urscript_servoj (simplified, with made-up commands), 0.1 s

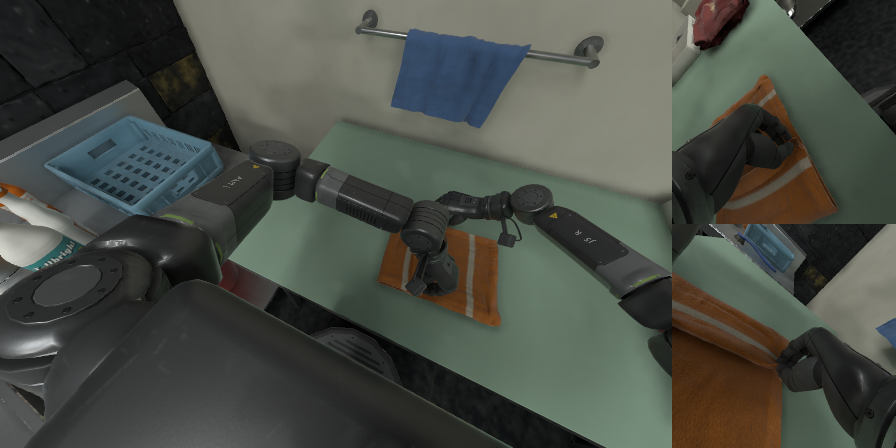R joints 68 33 -83 71 -58 49 109, 522 -60 30, 2 26 -97, 8 96 26, 0, tips 17 48 120, 21 60 126, 4 55 124, -13 52 122, -27 54 110. L joints 72 15 -94 106 67 -62 5, 323 -74 31, -1 21 -98, -6 98 21, 0, tips 19 -44 122, 21 -60 126, 4 -57 125, -13 -52 122, -27 -53 109. Torso joints 298. Base. Head 26 54. Camera 76 30 576, 49 25 -83, 43 -90 -2
right: servoj([1.1837, 0.5674, -1.4407, 1.2395, -1.0120, 0.8503, 1.9087])
right: rq_move(255)
right: set_thumb([0.017, 0.048, 0.120])
right: set_index([0.021, 0.060, 0.126])
right: set_middle([0.004, 0.055, 0.124])
right: set_ring([-0.013, 0.052, 0.122])
right: set_little([-0.027, 0.054, 0.110])
left: servoj([1.2618, 0.2702, -1.6323, 1.8480, 1.1671, -1.0830, 0.0948])
left: rq_move(255)
left: set_thumb([0.019, -0.044, 0.122])
left: set_index([0.021, -0.060, 0.126])
left: set_middle([0.004, -0.057, 0.125])
left: set_ring([-0.013, -0.052, 0.122])
left: set_little([-0.027, -0.053, 0.109])
set_torso([0.298])
set_base([0.000, 0.000, 0.0000])
set_head([0.4492, 0.9492])

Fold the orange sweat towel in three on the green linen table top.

right: servoj([1.1857, 0.5654, -1.4425, 1.2425, -1.0139, 0.8474, 1.9137])
right: rq_move(254)
right: set_thumb([0.018, 0.065, 0.111])
right: set_index([0.020, 0.043, 0.119])
right: set_middle([0.005, 0.049, 0.121])
right: set_ring([-0.013, 0.053, 0.122])
right: set_little([-0.027, 0.055, 0.110])
left: servoj([1.2617, 0.2734, -1.6322, 1.8503, 1.1674, -1.0828, 0.0939])
left: set_thumb([0.018, -0.065, 0.111])
left: set_index([0.020, -0.041, 0.119])
left: set_middle([0.005, -0.048, 0.121])
